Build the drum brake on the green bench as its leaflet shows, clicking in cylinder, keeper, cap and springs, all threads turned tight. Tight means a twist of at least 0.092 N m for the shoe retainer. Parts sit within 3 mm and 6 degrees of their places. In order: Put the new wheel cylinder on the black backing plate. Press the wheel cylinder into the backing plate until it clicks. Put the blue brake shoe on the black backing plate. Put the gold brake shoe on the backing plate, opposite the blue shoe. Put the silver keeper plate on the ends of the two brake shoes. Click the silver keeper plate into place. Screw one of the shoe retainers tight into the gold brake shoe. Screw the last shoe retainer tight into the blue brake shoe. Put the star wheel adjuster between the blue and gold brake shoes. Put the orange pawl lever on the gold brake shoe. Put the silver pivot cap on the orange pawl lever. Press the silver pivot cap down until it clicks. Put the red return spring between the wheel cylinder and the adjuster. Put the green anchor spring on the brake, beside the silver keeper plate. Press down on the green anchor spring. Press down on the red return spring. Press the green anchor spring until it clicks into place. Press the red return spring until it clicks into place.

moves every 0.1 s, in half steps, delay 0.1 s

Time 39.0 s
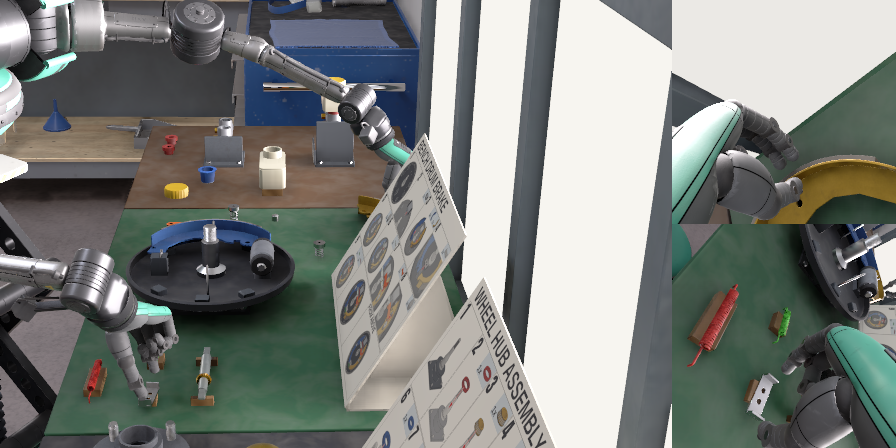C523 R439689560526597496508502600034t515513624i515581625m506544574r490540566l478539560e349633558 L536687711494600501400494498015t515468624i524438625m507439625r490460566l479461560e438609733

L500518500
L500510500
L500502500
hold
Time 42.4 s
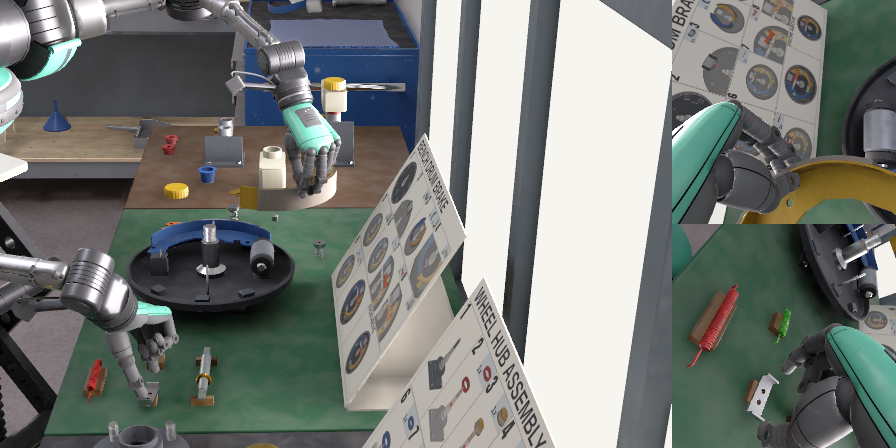C523 R439689560526597496508502600034t515513624i515581625m506544574r490540566l478539560e349633558 L488658658497600506445494583000t515462624i523448626m506447624r490458556l478459551e432592747

L422482413498544500500e515494461
L420486413500544500500e516496454
L418498414500544502500e518506446
L420500411500544500500e517506440
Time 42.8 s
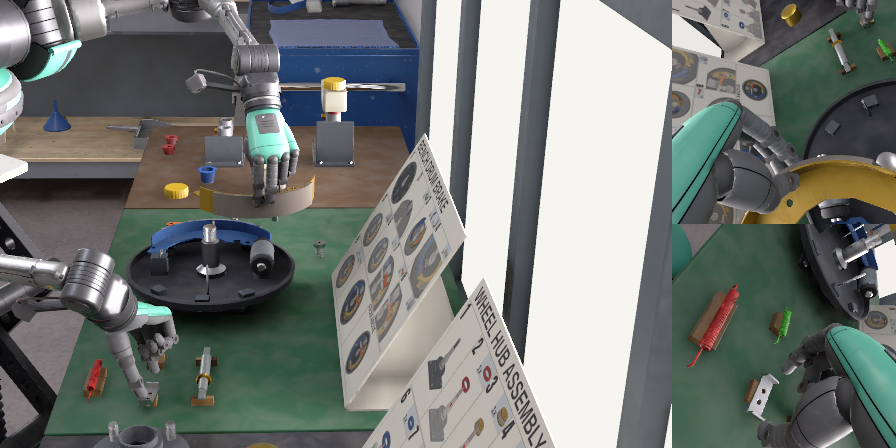C523 R439689560526597496508502600034t515513624i515581625m506544574r490540566l478539560e349633558 L471655639498600506474494596000t515462624i523448626m506447624r490458556l478459551e436591738

L422508413500544500500e516506432
L423520417500544500500e513516430
L433534427500536500500e510526435
L449546445500522500500e506524446
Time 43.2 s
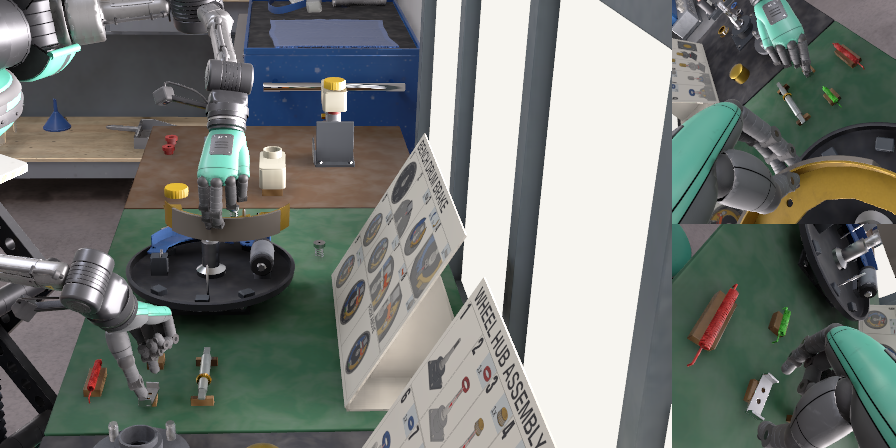C523 R439689559526597496508502600034t515513624i515581625m506544574r490540566l478539560e349633558 L455658621500600506507494600000t515462624i523448626m506447624r490458556l478459551e439593724

L467548466498510500500e503520465
L483540485e502516479
L495526495
hold
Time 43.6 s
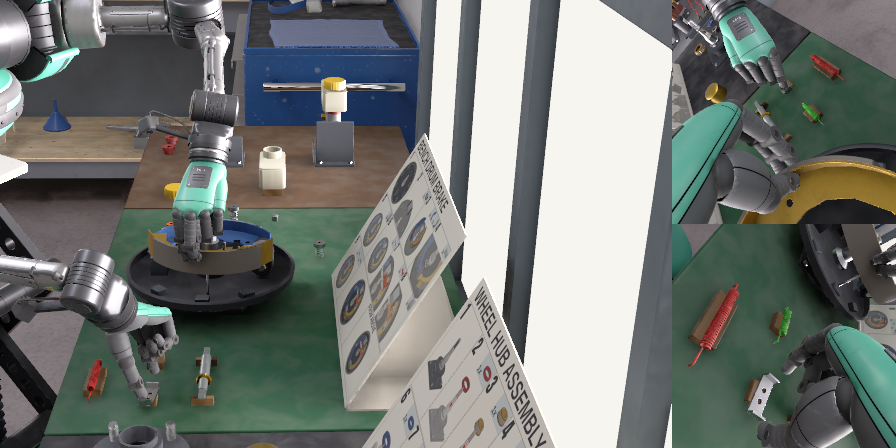C523 R439689559526597496508502600034t515513624i515581625m506544574r490540566l478539560e349633558 L449668614501600506514494599000t515462624i523448626m506447624r490458556l478459551e440598715

hold
hold
hold
hold
hold
